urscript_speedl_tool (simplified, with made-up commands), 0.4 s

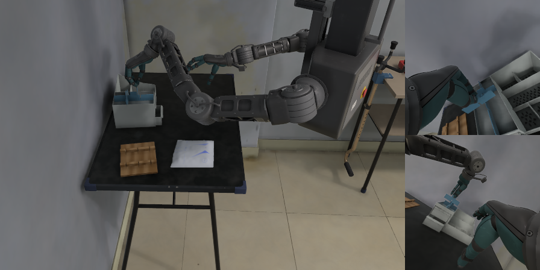R -3 811 1483, -63 77 -10, -77 -63 -4, 96, tips 15 -12 123, 21 106 124, 4 106 125, -13 107 122. L -262 765 1340, -7 99 -9, 98 8 19, 0, tips 15 -42 124, 19 -53 126, 3 -54 125, -13 -48 121. Base. Camera 1737, 1 61 79, 100 -2 0

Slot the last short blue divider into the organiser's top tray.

right: speedl(in_tool([0.000, 0.000, 0.000, 0.00, 0.00, 0.00]), a=5)
right: rq_move(0)
right: set_thumb([0.000, 0.000, 0.000])
right: set_index([0.000, 0.000, 0.000])
right: set_middle([0.000, 0.000, 0.000])
right: set_ring([0.000, 0.000, 0.000])
left: speedl(in_tool([0.004, 0.018, 0.013, 0.00, -0.01, -0.07]), a=5)
left: rq_move(255)
left: set_thumb([0.000, 0.000, 0.000])
left: set_index([0.000, 0.000, 0.000])
left: set_middle([0.000, 0.000, 0.000])
left: set_ring([0.000, 0.000, 0.000])
set_base([0.000, 0.000, 0.000])
